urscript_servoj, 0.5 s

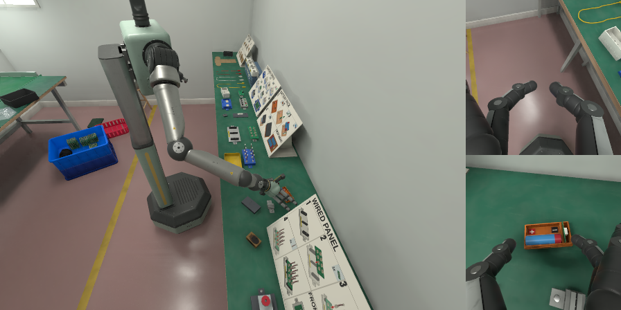R joints -16 45 23 65 -36 1 124, 470 -678 48, 76 -5 -65, -7 -100 -1, 81, tips 0 -50 145, 23 100 131, 0 49 147, -23 103 129. L joints -43 -1 23 140 19 -60 105, 297 494 185, 47 53 -70, 75 -66 -1, 17, tips 0 18 145, 23 -103 129, 0 -17 147, -23 -103 129. Torso joints 893. Base. Camera -45 -1087 879, 34 63 -70, 90 -44 3
servoj([-0.2800, 0.7840, 0.3956, 1.1276, -0.6250, 0.0181, 2.1722]) # right
rq_move(90) # right
set_thumb([0.000, -0.050, 0.145]) # right
set_index([0.023, 0.100, 0.131]) # right
set_middle([0.000, 0.049, 0.147]) # right
set_ring([-0.023, 0.103, 0.129]) # right
servoj([-0.7444, -0.0102, 0.4086, 2.4464, 0.3391, -1.0501, 1.8367]) # left
rq_move(220) # left
set_thumb([0.000, 0.018, 0.145]) # left
set_index([0.023, -0.103, 0.129]) # left
set_middle([0.000, -0.017, 0.147]) # left
set_ring([-0.023, -0.103, 0.129]) # left
set_torso([0.893])
set_base([0.000, 0.000, 0.0000])

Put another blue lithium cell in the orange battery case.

servoj([-0.2871, 0.7825, 0.4005, 1.1363, -0.6255, 0.0150, 2.1748]) # right
rq_move(91) # right
set_thumb([0.000, -0.050, 0.144]) # right
set_index([0.023, 0.103, 0.129]) # right
set_thumb([0.000, 0.017, 0.145]) # left
set_index([0.023, -0.102, 0.130]) # left
set_ring([-0.023, -0.102, 0.129]) # left
set_base([0.000, 0.000, 0.0002])
